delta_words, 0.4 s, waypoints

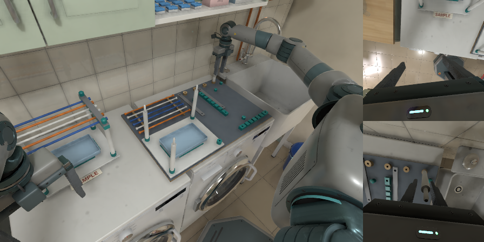R 278 629 1099, 0 100 -1, 80 0 60, 42. L -252 471 163, 0 100 0, 58 0 82, 128. Base. Camera 736, 5 70 71, 100 -7 0

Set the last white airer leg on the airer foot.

R left 15 up 1 away 20 tipaway 0 L right 0 tipaway 0 B500500500
